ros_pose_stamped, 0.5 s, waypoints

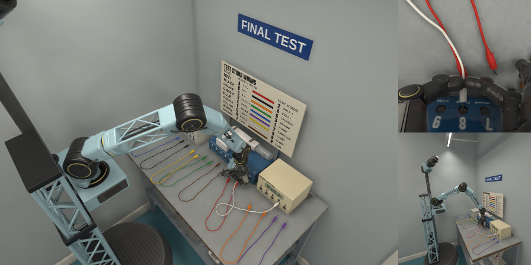R 710 -306 23, 1 0 -100, 0 100 0, 0, tips 0 -12 159, 30 94 176, 0 8 161, -30 95 177. Camera -35 -910 1326, 45 56 -69, 76 -65 -4
pose: {position: {x: 0.7104, y: -0.3055, z: 0.0233}, orientation: {x: 0.002, y: 1.000, z: 0.001, w: 0.006}}
gripper: {position: 0.0000}
thumb: {thumb_x: 0.0000, thumb_y: -0.0123, thumb_z: 0.1587}
index: {index_x: 0.0303, index_y: 0.0943, index_z: 0.1763}
middle: {middle_x: 0.0000, middle_y: 0.0077, middle_z: 0.1611}
ring: {ring_x: -0.0303, ring_y: 0.0946, ring_z: 0.1767}

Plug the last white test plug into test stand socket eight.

pose: {position: {x: 0.7032, y: -0.3054, z: 0.0297}, orientation: {x: 0.002, y: 1.000, z: 0.001, w: 0.006}}
thumb: {thumb_x: 0.0000, thumb_y: -0.0062, thumb_z: 0.1546}
index: {index_x: 0.0303, index_y: 0.0951, index_z: 0.1764}
middle: {middle_x: 0.0000, middle_y: -0.0023, middle_z: 0.1551}
ring: {ring_x: -0.0303, ring_y: 0.0945, ring_z: 0.1768}
